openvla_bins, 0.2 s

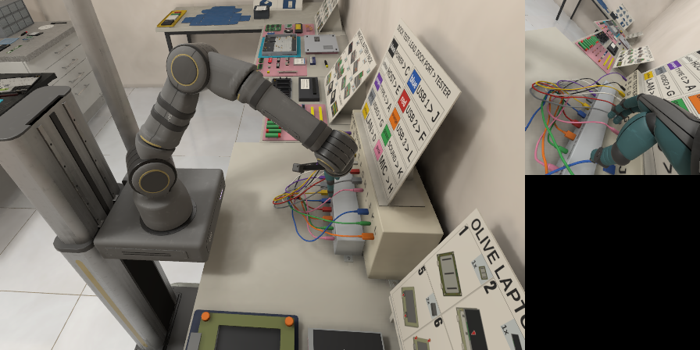R 177 23 797, 10 74 66, 31 -65 69, 52, tips 12 7 105, 20 71 105, 5 72 105. Base. Camera 776, -5 -74 -67

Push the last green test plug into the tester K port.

109 108 146 129 147 147 165 128 128 128 128 128 128 128 128 128 128 128 128
